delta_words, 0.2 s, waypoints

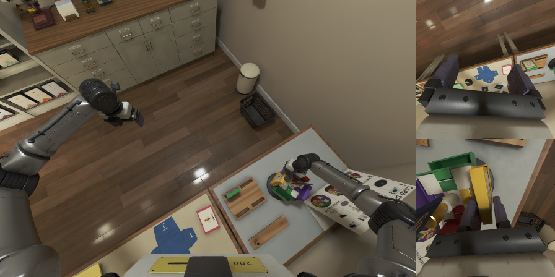R 448 866 110, -16 97 -21, -75 2 66, 30. L -325 543 278, 0 100 0, 100 0 0, 94. Base. Camera 1055, 0 94 35, 100 0 0

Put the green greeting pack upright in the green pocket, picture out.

R right 1 up 2 B500500500
